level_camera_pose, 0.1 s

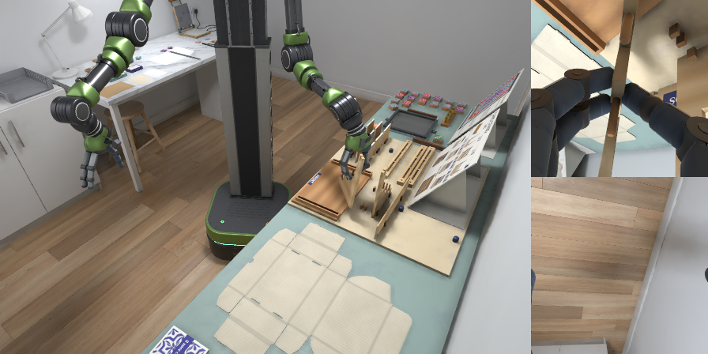R -524 666 891, -5 98 -18, -32 -19 -93, 126, tips 0 -75 146, 12 74 147, -12 74 147. L 283 760 977, -14 90 -42, 98 18 6, 2, tips 0 9 144, 12 -10 146, -12 -11 146. Base. Camera 914, -2 61 79, 100 3 0
R369667473495598482468481407126t500500500i500500500m500500500 L571690494486590458598518506002t500500500i500500500m500500500 B500500500

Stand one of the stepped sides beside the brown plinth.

L566689494491588453594524526000t500475485i500521489m500523488
